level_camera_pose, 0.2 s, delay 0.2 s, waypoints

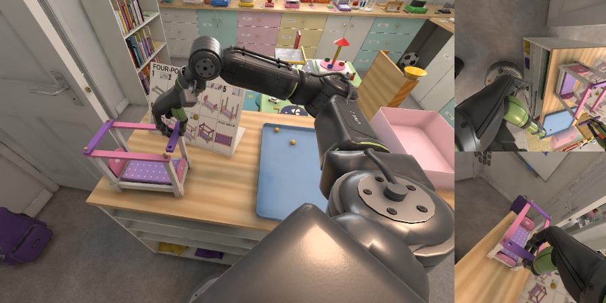R -146 361 381, 1 100 0, -100 1 9, 15, tips 15 31 124, 24 61 125, 6 61 125, -10 42 56, -22 42 51. L -458 366 86, 82 18 54, 22 -98 -2, 96, tips 15 12 123, 21 -106 124, 4 -106 125, -13 -107 122, -28 -104 102. Base. Head -37 49. Camera 612, 0 76 65, 100 0 0
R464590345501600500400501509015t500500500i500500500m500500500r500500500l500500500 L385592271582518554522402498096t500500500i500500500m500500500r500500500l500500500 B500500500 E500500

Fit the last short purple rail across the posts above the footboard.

R459591346501600501400500509001t501512496i499496499m500495498l501499501 L386591271
